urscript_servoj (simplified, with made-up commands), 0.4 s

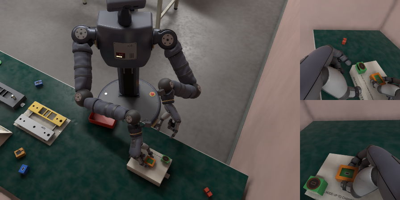R joints 63 0 -62 75 14 -69 110, 685 128 76, 34 62 -71, 87 -49 -1, 19, tips 15 24 124, 15 71 125, 6 45 62, -10 43 56, -22 41 51. L joints 39 31 -26 128 9 -101 106, 577 203 161, 64 -42 -65, -54 -84 0, 37, tips 15 -11 124, 15 -81 126, 6 -44 74, -10 -40 66, -22 -39 60. Torso joints 522. Camera 1066 70 1198, -54 5 -84, 2 100 5
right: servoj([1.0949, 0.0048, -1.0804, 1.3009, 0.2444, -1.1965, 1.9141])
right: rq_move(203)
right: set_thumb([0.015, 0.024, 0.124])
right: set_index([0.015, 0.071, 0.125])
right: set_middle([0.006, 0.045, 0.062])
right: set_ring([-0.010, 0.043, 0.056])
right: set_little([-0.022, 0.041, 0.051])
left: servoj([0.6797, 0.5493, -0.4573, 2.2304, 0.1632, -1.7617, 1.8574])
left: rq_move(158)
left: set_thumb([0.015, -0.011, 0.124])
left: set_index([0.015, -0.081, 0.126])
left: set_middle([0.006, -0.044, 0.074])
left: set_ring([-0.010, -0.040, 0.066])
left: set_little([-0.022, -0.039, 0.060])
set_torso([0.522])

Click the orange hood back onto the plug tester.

right: servoj([1.0950, 0.0050, -1.0795, 1.3013, 0.2432, -1.1960, 1.9147])
right: rq_move(174)
right: set_thumb([0.015, 0.014, 0.123])
right: set_index([0.015, 0.080, 0.125])
right: set_middle([0.006, 0.044, 0.065])
right: set_ring([-0.010, 0.042, 0.058])
right: set_little([-0.022, 0.040, 0.052])
left: servoj([0.6783, 0.5496, -0.4575, 2.2304, 0.1625, -1.7606, 1.8577])
left: set_thumb([0.015, -0.012, 0.124])
left: set_little([-0.021, -0.039, 0.059])
